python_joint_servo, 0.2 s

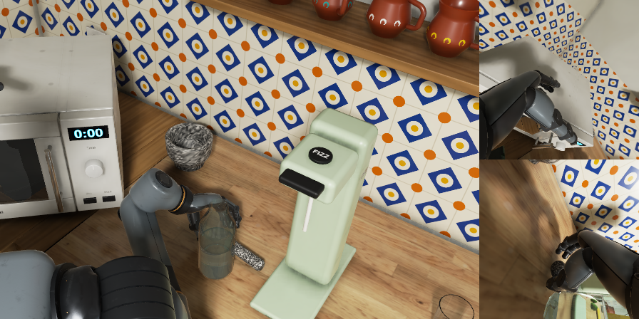R joints 9 14 -7 92 -35 -98 44, 499 -413 931, -34 -36 -87, 63 -77 8, 56, tips 17 10 124, 27 83 125, 6 83 125, -16 83 121. L joints 52 49 -20 107 -126 68 -71, 616 22 1305, 32 -86 -40, -86 -44 26, 96, tips 17 13 122, 29 -106 124, 6 -107 125, -18 -107 121. Torso joints 756. Camera -291 -247 1831, 74 -20 -64, -20 -98 6
right.servo_j([0.165, 0.242, -0.126, 1.613, -0.610, -1.708, 0.776])
right.gripper.move(0.056)
right.move_thumb(0.017, 0.010, 0.124)
right.move_index(0.027, 0.083, 0.125)
right.move_middle(0.006, 0.083, 0.125)
right.move_ring(-0.016, 0.083, 0.121)
left.servo_j([0.902, 0.851, -0.357, 1.875, -2.195, 1.192, -1.240])
left.gripper.move(0.096)
left.move_thumb(0.017, 0.013, 0.122)
left.move_index(0.029, -0.106, 0.124)
left.move_middle(0.006, -0.107, 0.125)
left.move_ring(-0.018, -0.107, 0.121)
torso.move(0.756)

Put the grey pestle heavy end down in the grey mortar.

right.servo_j([0.156, 0.247, -0.124, 1.619, -0.610, -1.711, 0.767])
